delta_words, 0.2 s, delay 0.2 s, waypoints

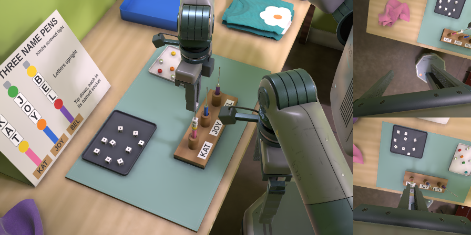R 41 885 784, 0 100 0, 36 0 93, 14. L 165 766 466, 0 100 0, 3 0 100, 128. Base. Camera 1098, 0 77 64, 100 0 0

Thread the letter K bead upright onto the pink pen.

R right 2 down 29 near 1 close 3 L away 1 tipaway 0 B500500500
